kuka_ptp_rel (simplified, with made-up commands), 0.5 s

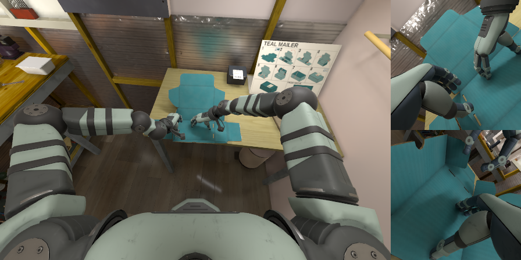R joints 98 10 29 72 -9 -23 -82, 546 -30 872, 3 3 -100, 19 98 3, 81, tips 12 -9 104, 17 87 105, 3 88 105, -11 88 102. L joints 94 38 64 117 33 47 -38, 508 82 944, 18 -17 -97, -97 14 -20, 37, tips 13 -14 105, 18 -64 105, 3 -64 105, -10 -64 102. Torso joints 803. Base. Head 0 58. Camera 119 1 1522, 53 0 -85, 0 -100 0

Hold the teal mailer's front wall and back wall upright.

R: PTP_REL {A1 -0.24, A2 -0.06, A3 -0.01, A4 -0.30, A5 -0.06, A6 -0.08, A7 -0.02}
R: GRIP(69.0)
L: PTP_REL {A1 -19.86, A2 11.85, A3 -5.54, A4 10.64, A5 -60.87, A6 1.58, A7 -57.00}
L: GRIP(29.5)
L: SET_thumb({thumb_x 0.1, thumb_y -3.7, thumb_z -0.1})
L: SET_index({index_x 0.0, index_y 1.9, index_z 0.0})
L: SET_middle({middle_x 0.0, middle_y 2.4, middle_z 0.0})
L: SET_ring({ring_x 0.0, ring_y 1.0, ring_z 0.0})
SET_torso({t1 1.1})
